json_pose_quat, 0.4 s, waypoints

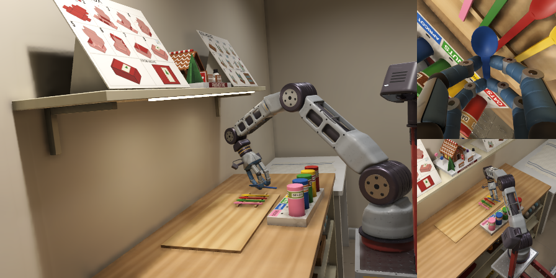R 768 -252 79, -50 21 -84, 55 -67 -49, 7, tips 18 -12 146, 18 11 146, -18 5 146, -18 -6 145. Base. Camera 376 1289 467, 37 -92 -11, -93 -37 -9
{"arm": {"position": [0.768, -0.252, 0.079], "rotation": [0.196, -0.893, -0.353, 0.202], "gripper": 0.007, "thumb": [0.018, -0.012, 0.146], "index": [0.018, 0.011, 0.146], "middle": [-0.018, 0.005, 0.146], "ring": [-0.018, -0.006, 0.145]}, "base": [0.000, 0.000, 0.000]}

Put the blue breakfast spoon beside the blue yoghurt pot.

{"arm": {"position": [0.740, -0.209, 0.089], "rotation": [0.321, -0.743, -0.568, 0.152], "gripper": 0.000, "thumb": [0.018, -0.003, 0.143], "index": [0.018, -0.004, 0.140], "middle": [-0.018, -0.007, 0.140], "ring": [-0.018, 0.006, 0.140]}}
